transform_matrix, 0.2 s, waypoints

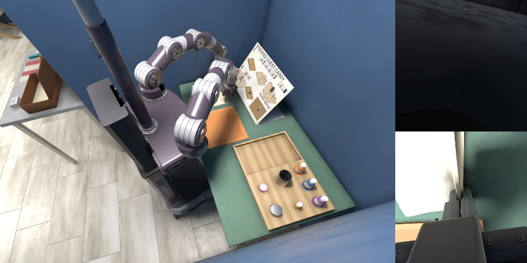R 479 109 17, -9 4 -100, 95 -28 -10, 7. L 547 315 17, -9 4 -100, 95 -29 -9, 5. Base. Camera -87 -555 973, 24 49 -84, 84 -53 -7
right matrix: 0.286 0.954 -0.088 0.479 0.958 -0.283 0.041 0.109 0.014 -0.096 -0.995 0.017; gripper: 0.007
left matrix: 0.291 0.953 -0.085 0.547 0.957 -0.288 0.037 0.315 0.011 -0.092 -0.996 0.017; gripper: 0.005
base: 0.000 0.000 0.000

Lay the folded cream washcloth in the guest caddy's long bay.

right matrix: 0.284 0.955 -0.079 0.479 0.959 -0.283 0.033 0.108 0.009 -0.085 -0.996 0.013; gripper: 0.004
left matrix: 0.292 0.952 -0.090 0.545 0.956 -0.290 0.039 0.314 0.011 -0.097 -0.995 0.013; gripper: 0.000
base: 0.000 0.000 0.001
